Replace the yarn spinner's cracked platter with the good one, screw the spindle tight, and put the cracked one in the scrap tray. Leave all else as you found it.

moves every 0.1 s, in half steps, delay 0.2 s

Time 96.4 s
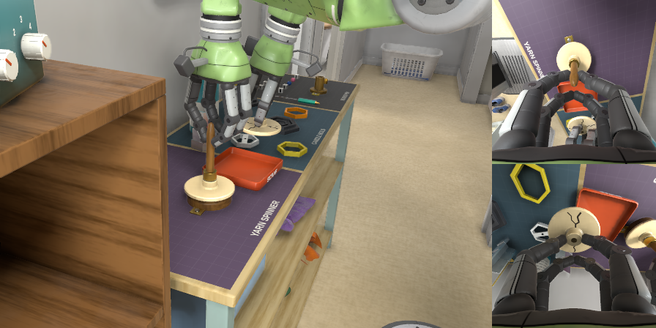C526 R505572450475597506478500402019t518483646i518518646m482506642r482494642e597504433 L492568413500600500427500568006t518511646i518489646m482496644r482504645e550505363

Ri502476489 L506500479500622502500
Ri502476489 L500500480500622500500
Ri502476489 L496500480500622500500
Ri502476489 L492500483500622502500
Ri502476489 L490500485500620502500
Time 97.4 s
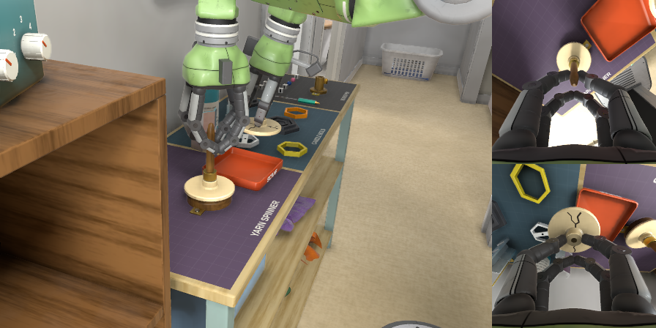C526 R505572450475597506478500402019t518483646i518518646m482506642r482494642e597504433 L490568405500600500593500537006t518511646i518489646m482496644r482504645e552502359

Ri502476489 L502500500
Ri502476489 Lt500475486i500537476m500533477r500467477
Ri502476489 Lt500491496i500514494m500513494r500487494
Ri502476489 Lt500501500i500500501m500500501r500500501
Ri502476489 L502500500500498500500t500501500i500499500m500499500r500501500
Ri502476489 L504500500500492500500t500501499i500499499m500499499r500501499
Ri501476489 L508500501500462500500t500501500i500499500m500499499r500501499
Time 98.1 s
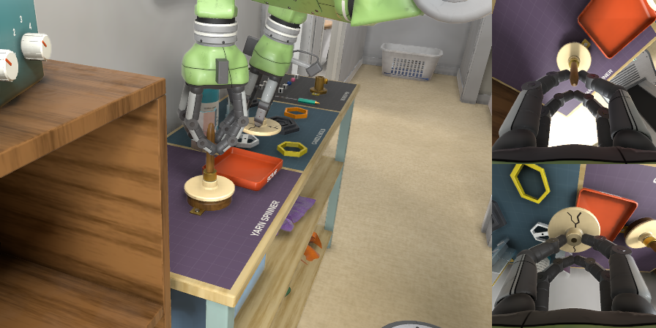C526 R505572450474597506478500402019t518483646i518518646m482506642r482494642e597504433 L490568405500600500596500529010t518513646i518487647m482494646r482506646e552502359

Ri501476489 L511502505500428500500t500505500i500495500m500493500r500506500
Ri501476489 L513502509500402502500t500510501i500490500m500486501r500514501
Ri501476489 L513502513500390500500i500492500m500487501
Ri501476489 L510500515500384500500t500504500m500491501r500510501
Ri501476489 L508500515500382500500i500499500
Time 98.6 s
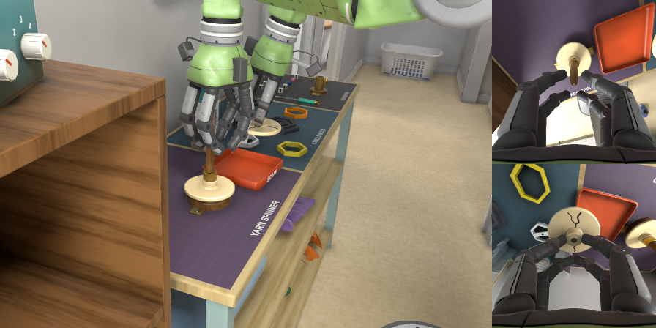C526 R505572450474597506478500402019t518483646i518518646m482506642r482494642e597504433 L492568406500600500572500569021t518518646i518482647m482487646r482513646e553503359

Ri501476489 L504500516500382500500m500498500
L500502516500382500500
L496502517500382500500m500499500
L493500515500384500500
L491500513500384500500
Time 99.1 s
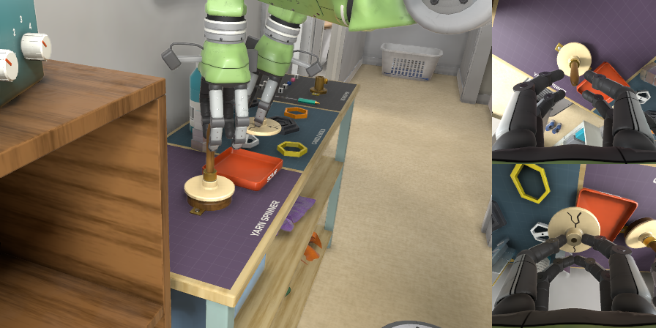C526 R505572450474597506478500402019t518483646i518518646m482506642r482494642e597504433 L493568410500600500474500597030t518522646i518477647m482478646r482522647e552504361

L489502511500382500500
L485502508500382500500
L482500502500382500500
L484500498500382500500
L485500495500382500500
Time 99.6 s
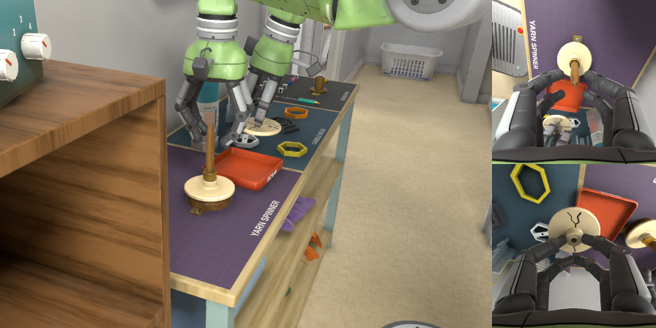C526 R505572450474597506478500402019t518483646i518518646m482506642r482494642e597504433 L489568414500600500401500513030t518522646i518477647m482478646r482522647e548505364

L485500491500382500500
L487504487500384500500
L491522487500390500500
L495542486500396500500
L496556484500396500500
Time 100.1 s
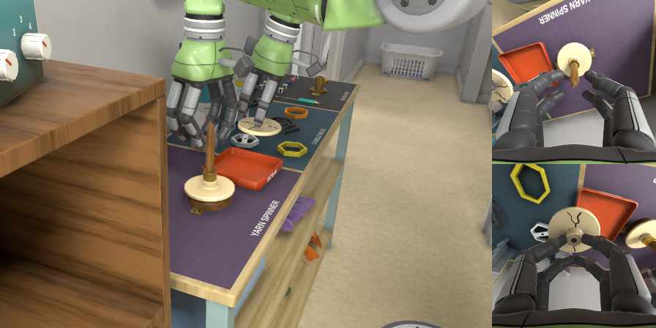C526 R505572450474597506478500402019t518483646i518518646m482506642r482494642e597504433 L485568412500600500433500426030t518522646i518477647m482478646r482522647e546505365

L498562484500398500500t500498500i500503500m500502500r500497500
L501550488500420502500t500496500i500505500m500504500r500495500
L503536492500448502500t500496500i500505500m500504500r500495500
L504518496500474500500t500496500i500505500m500504500r500495500
L502508498500490500500t500496500i500505500m500504500r500495500
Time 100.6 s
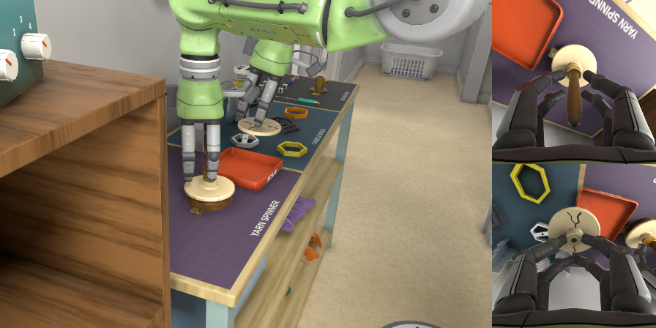C526 R505572450475597506478500402019t518483646i518518646m482506642r482494642e597504433 L484582408500600500520500402024t518520646i518480647m482480646r482519647e546507364

Lt500501500i500501500m500504500r500495500
Lt500501500m500504500r500495500
Li500500499m500504500r500494500
Lm500504500r500494500
L502500498500498500500m500504500r500494500
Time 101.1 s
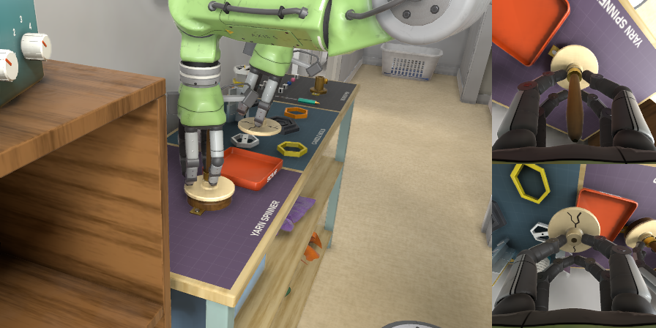C526 R506572450474597506478500402019t518483646i518518646m482506642r482494642e597504433 L484583408500600500527500404021t518519647i518482647m482486646r482512647e546507364

Lm500504500r500495500
Lm500505500
Li500501500m500505500
Lm500505500
L502502500500502500500t500493498i500510497m500509496r500489495
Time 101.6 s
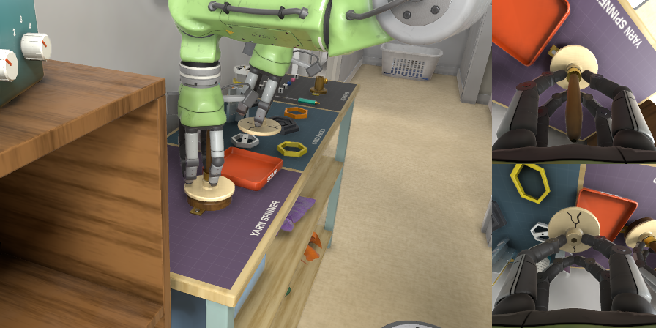C526 R505572450474597506478500402019t518483646i518518646m482506642r482494642e597504433 L484583408500600500528500404022t518519647i518481647m482492647r482506647e546508363

L500502504500522500500t500479491i500529486m500527483r500470481
L501500508500550500500t500470483i500542473m500539469r500458466
L501500512500582502500i500541474
L504500516502606502500t500470482i500543471m500541467r500457464
L508498517502618500500t500468481i500546468m500543464r500455461
L512500517500618500500
